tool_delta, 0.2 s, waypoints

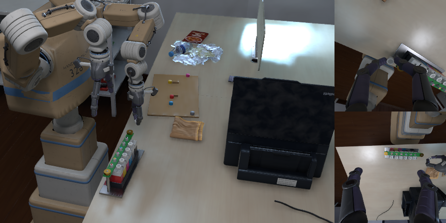R -194 709 1150, 0 100 0, 24 0 97, 126, tips 0 -74 146, 0 74 147. L -104 959 1407, 0 100 0, 33 0 -94, 14, tips 0 16 146, 0 -15 147. Base. Camera 1094, 1 55 84, 100 -2 0

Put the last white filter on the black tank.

R501500500500500500500t500500500i500500500 L500499500500500500486t500495498i500506498 B509452500
